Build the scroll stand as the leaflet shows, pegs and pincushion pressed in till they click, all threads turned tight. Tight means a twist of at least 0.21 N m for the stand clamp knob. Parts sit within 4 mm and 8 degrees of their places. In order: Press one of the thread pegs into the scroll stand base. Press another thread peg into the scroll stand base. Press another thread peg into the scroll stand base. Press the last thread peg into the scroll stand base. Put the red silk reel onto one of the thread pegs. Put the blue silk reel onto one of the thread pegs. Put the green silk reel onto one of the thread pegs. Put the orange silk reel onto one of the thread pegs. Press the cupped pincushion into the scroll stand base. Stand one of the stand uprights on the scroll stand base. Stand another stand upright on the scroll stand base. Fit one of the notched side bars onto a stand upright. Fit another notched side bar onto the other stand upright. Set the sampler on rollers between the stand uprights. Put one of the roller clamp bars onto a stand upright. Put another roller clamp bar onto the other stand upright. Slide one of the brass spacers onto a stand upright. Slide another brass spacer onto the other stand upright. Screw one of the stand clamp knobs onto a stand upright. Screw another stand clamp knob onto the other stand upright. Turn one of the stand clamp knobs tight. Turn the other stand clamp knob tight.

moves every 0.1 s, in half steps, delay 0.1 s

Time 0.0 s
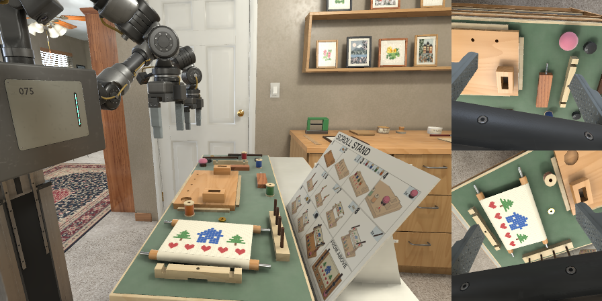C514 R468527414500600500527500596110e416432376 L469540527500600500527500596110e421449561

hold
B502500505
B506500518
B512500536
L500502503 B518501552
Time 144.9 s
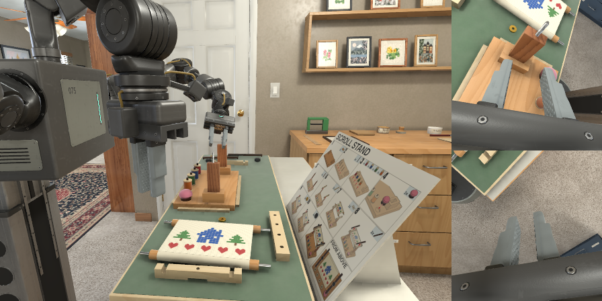C514 R477535336499600500582500443018e433456295 L497546466494567426404477487035e454478557

L512488586525476520500e475482518
L510488584525476520500e480476509
L512488586526474519500e480466502
L512488583526474519500e484470500
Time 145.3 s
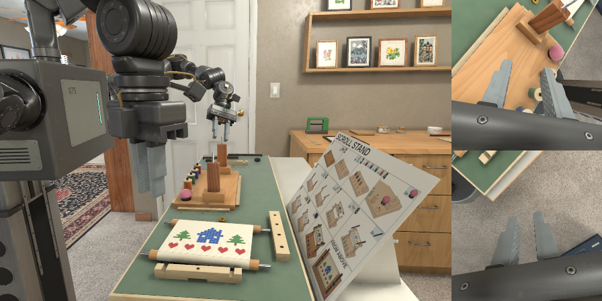C514 R477534336499600500582500443018e433456295 L499544483495577437412466466035e448472560

L512488583524474518500e489480501
L512486583524474515500e491480498
L512486586524472515500e493482496
L512488586525470513500e496482492
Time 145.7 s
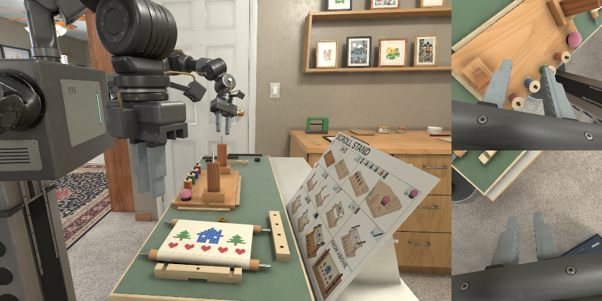C514 R477535336499600500582500443018e433456295 L502541501496587450425464444035e445467561

L513496584525470513500e502488491
L512504583525472511500e506496492
L512522583525472511500e509504495
L510538581524472509500
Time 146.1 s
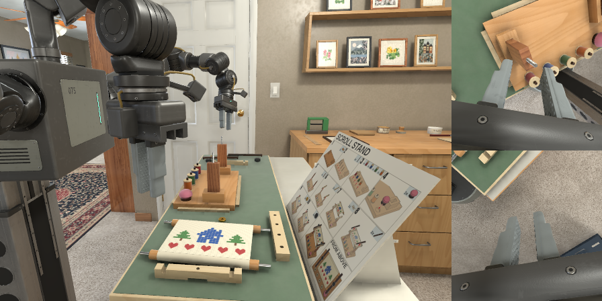C514 R477535336499600500582500443018e433456295 L504540518498593464442470424035e444465560

L510558579522472508500
L511574577522472505500
L511586577522472505500
L511590574522472502500e516554508
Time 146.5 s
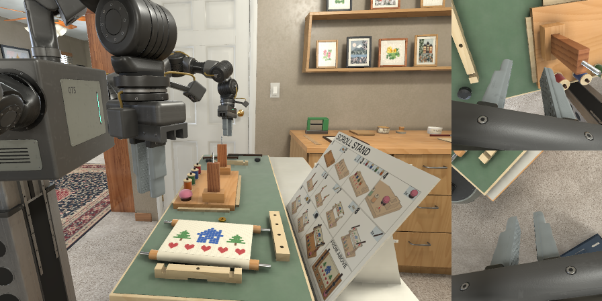C514 R477535336499600500582500443018e433456295 L506553534499598478461480410035e447469560

L511594574522472502500
L509594573520472501500
L510584566518474500500e513558506
L507574558517478498500e510556506
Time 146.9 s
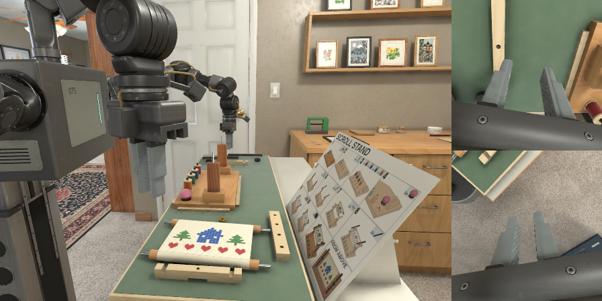C514 R477534336499600500582500443018e433456295 L509572549499600492480492402035e450480561

L505552541511484499500
L504532524507490498500
L502514510504496498500
hold
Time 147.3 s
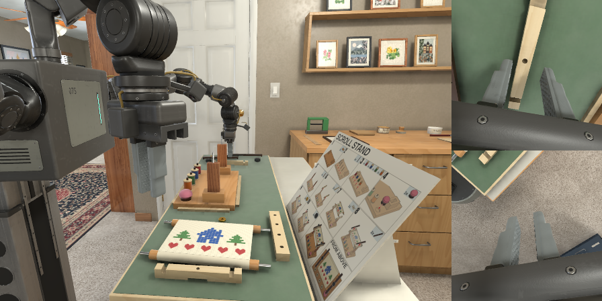C514 R477535336499600500582500443018e433456295 L510582557500600499490499400035e452489562

hold
hold
hold
L500508500
L500518500
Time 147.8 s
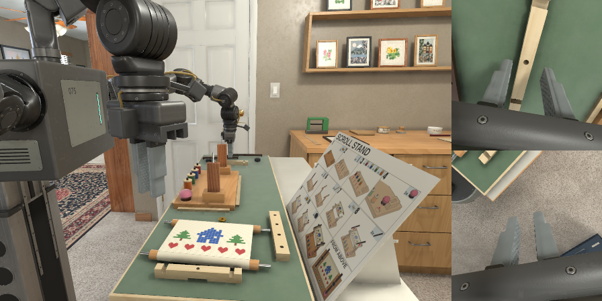C514 R477535336499600500582500443018e433456295 L510582557501600500490500400035e452489562

L500536500
L500544500
L500540500e504534501
L502528501e504532498
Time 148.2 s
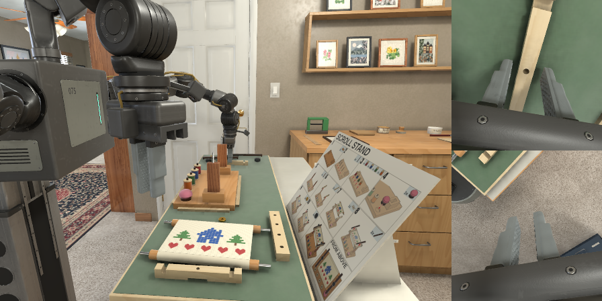C514 R477535336499600500582500443018e433456295 L510589557500600500490500400035e453493561

L499514502
hold
hold
L500500500502500501465
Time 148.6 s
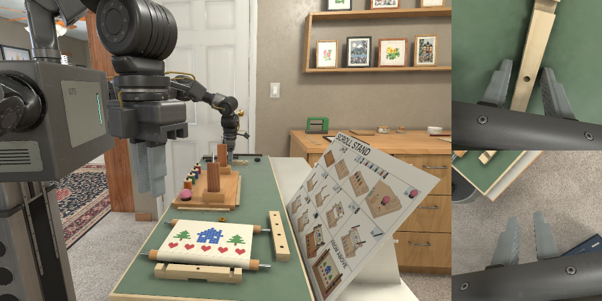C514 R477534336499600500582500443018e433456295 L510592557501600500490500400035e453497562

hold
L500500500500500500500
hold
hold
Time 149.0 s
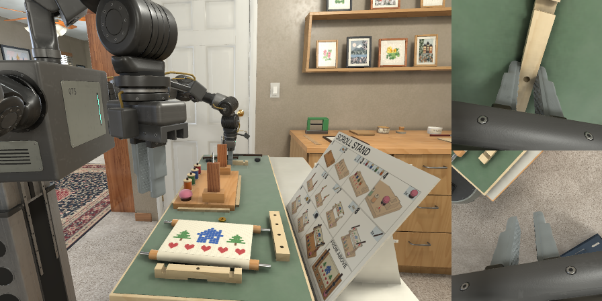C514 R477535336499600500582501443018e433456295 L510592557500600500490500400017e454497561

hold
hold
hold
L497466479
L492432460
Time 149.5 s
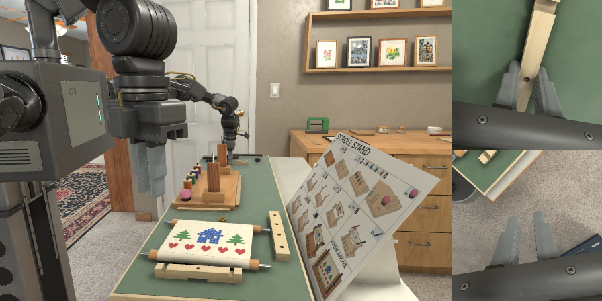C514 R477535336499600500582501443018e433456295 L510592557500600500490500400017e454497562

L489412444
L486412439
L487414434e496438489
L487416434e500432482
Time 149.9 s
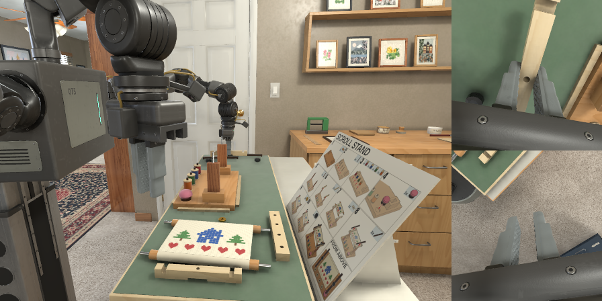C514 R477535336499600500582500443018e433456295 L507574545501600500490500400017e451488562

L487414434e501428474
L486414436e497428472
L487414434e497426466
L487416434499498502500e497428463
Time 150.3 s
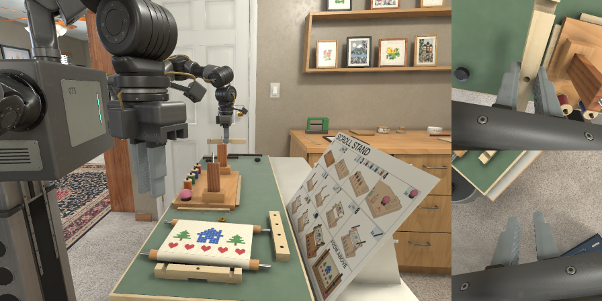C514 R477535336499600500582501443018e433456295 L505557532501600500490500400017e451474558

L487420432e498436462
L486428429e497436456
L485436428e499442455
L484446432
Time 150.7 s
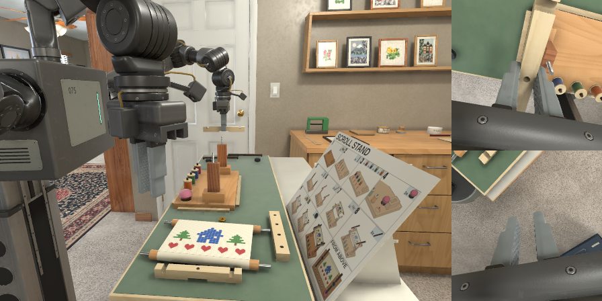C514 R477535336499600500582500443018e433456295 L502541518500600500491500400017e450459550

L490462447500500500500
L494478466
L499490486
hold
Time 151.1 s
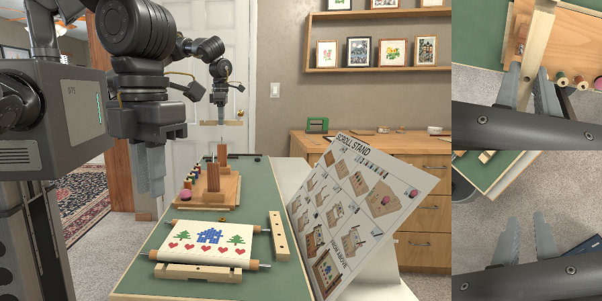C514 R477535336499600500582501443018e433456295 L500534508500600500491500400017e450453544

L499500502
hold
hold
hold
hold
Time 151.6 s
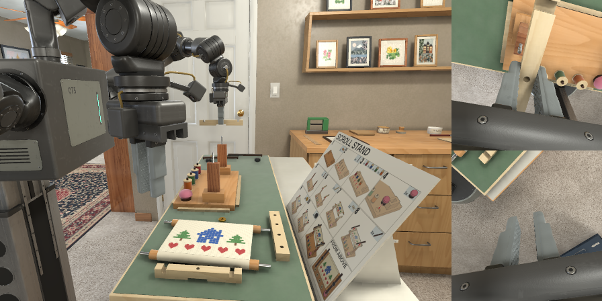C514 R477535336499600500582500443018e433456295 L500533508500600500491500400017e450453544

L500510503
L500520503
L501526506
L502524510500498500500
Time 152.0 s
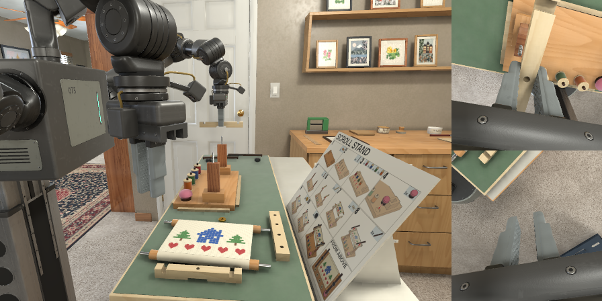C514 R477535336499600500582500443018e433456295 L500536508500600500491500400017e451454544

L502524510
L501524508
L501526506
L501526506
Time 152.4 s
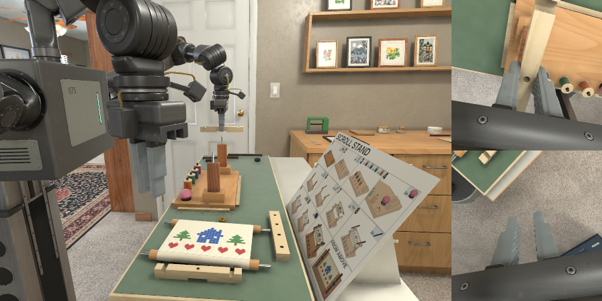C514 R477535336499600500582500443018e433456295 L500542510500600500492500400017e452457546

L500522503500498500500
L502518501
L500516500
L498514499
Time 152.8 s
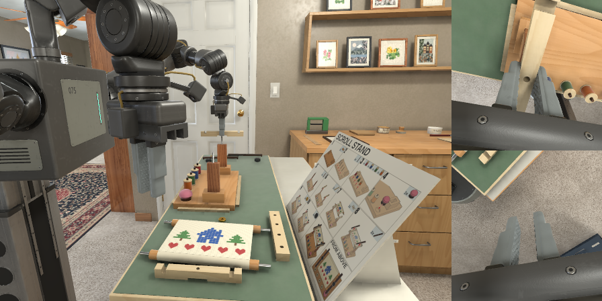C514 R477535336499600500582500443018e433456295 L500546511500600500493500400017e453460547

L498508499
hold
hold
L499512502499500494500
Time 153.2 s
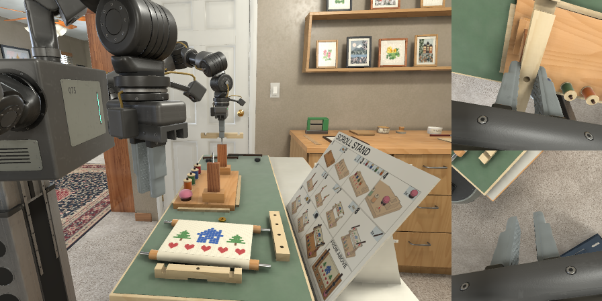C514 R477535336499600500582500443018e433456295 L500548511500600500493500400017e453461547

L497526500499500489500
L496528502
L499522502
L500516500
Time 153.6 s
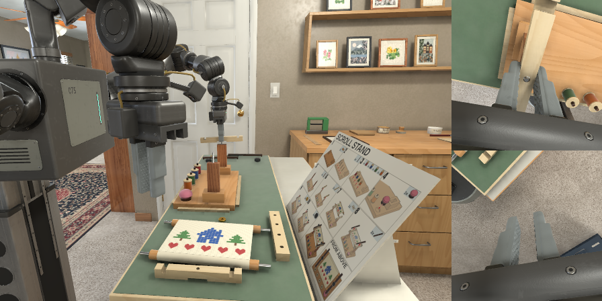C514 R477534336499600500582500443018e433456295 L500552511505600499493500400017e453464550

L501512498e503500497
L498508499
L498506499
L502506501501500506500
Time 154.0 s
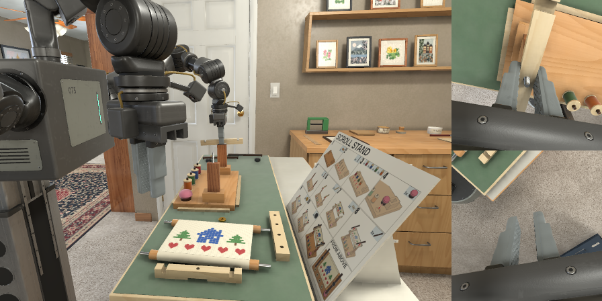C514 R477535336499600500582501443018e433456295 L500555510505600500493500400017e453464550

L503504503501500508500
L503502500499500507500
L500500497500500503500
hold
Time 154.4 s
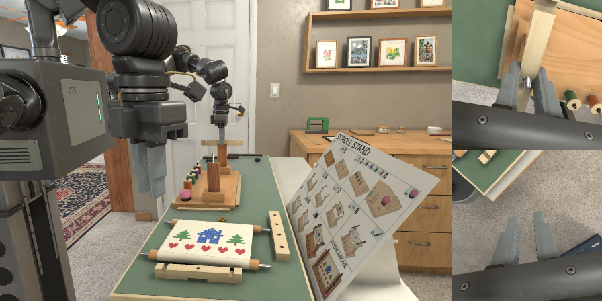C514 R477535336499600500582501443018e433456295 L500555511500600499493499400017e455465548

L500500500
hold
L500500500500500500511
hold
hold
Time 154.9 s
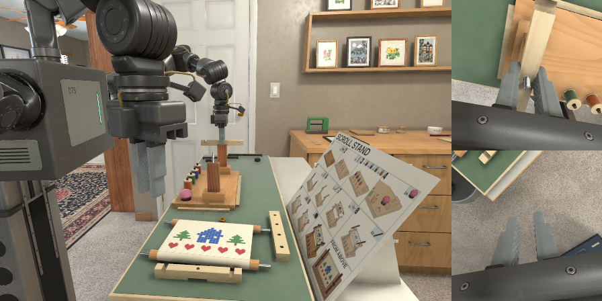C514 R477535336499600500582500443018e433456295 L500555511500600500493500400017e455465548

hold
hold
hold
L500500500
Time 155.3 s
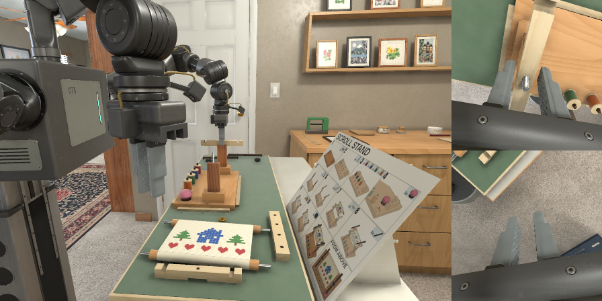C514 R477535336499600500582500443018e433456295 L500555511500600500493500400028e455465548

hold
hold
R502506504500506500512 L500486500
R504516508500512500500 L499468502
R507530516500520500500 L492442506
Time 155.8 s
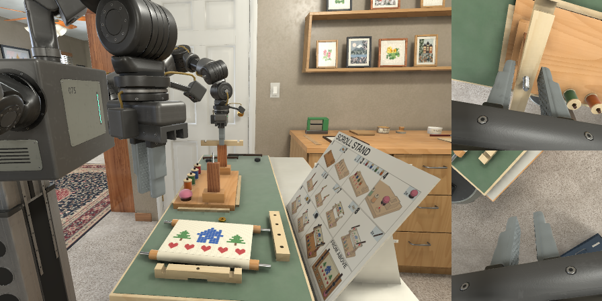C514 R477535337499600500582501442018e434456295 L500555511500600500493500400028e455465548

R510542522500526500500 L481428513
R512550526500532500500 L460434529500496500500
R513552529501534498500 L439456545500492500500
R513554532500536497500 L424472557499492502500e429488560
